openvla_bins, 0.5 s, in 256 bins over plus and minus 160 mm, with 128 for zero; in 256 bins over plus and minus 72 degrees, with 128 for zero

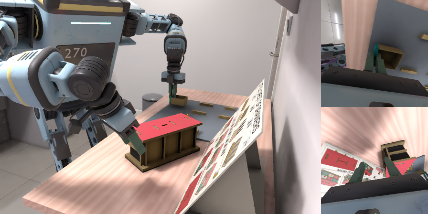R -69 93 633, 37 73 58, -61 -28 74, 57. L 61 -56 1274, -3 94 33, 91 16 -39, 8. Base. Camera 426, 3 -94 -33

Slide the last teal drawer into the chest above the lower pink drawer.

128 128 128 128 128 128 132 166 133 56 128 138 132 16 128 128 128
